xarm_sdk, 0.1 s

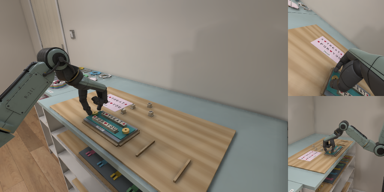R 286 441 911, 0 0 -100, 57 82 0, 16, tips 17 29 149, 21 76 150, 7 53 90, -13 48 79. Base. Camera 558 -117 1220, -9 91 -40, 100 10 -1
arm.set_servo_cartesian([286.1, 440.6, 910.9, -179.9, 0.2, 145.0])
arm.set_gripper_position(117)
arm.move_thumb(16.9, 29.5, 149.3)
arm.move_index(20.9, 76.3, 149.5)
arm.move_middle(7.5, 52.6, 89.7)
arm.move_ring(-13.4, 48.2, 79.4)
base.move(0.0, 0.0, 0.0)

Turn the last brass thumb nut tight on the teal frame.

arm.set_servo_cartesian([273.1, 432.6, 909.9, -180.0, 0.1, 145.0])
arm.set_gripper_position(54)
arm.move_thumb(21.5, 38.9, 148.2)
arm.move_index(20.7, 76.9, 149.6)
arm.move_middle(7.4, 52.6, 89.7)
arm.move_ring(-13.4, 48.2, 79.5)
base.move(0.1, 0.0, 0.0)
